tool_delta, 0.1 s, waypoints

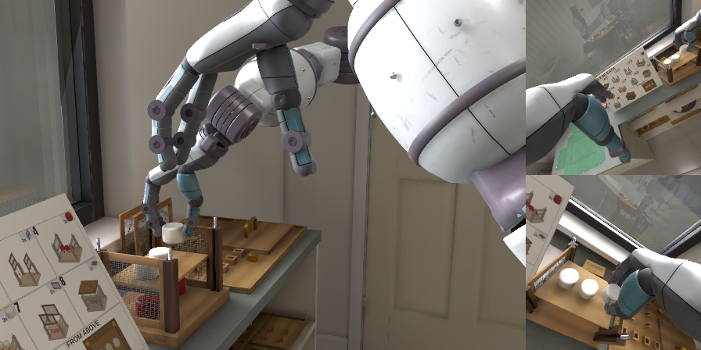R -172 382 1203, -1 100 -1, -94 0 34, 37, tips 20 29 153, 33 85 155, 9 86 155. L -27 133 665, 0 100 -1, 94 0 -33, 119, tips 21 14 152, 30 -130 154, 6 -130 154. Base. Camera 543, 0 23 97, 100 0 0

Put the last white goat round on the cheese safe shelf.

R500500511500501500485t500505499i500498500m500498499 L500501500 B500500500
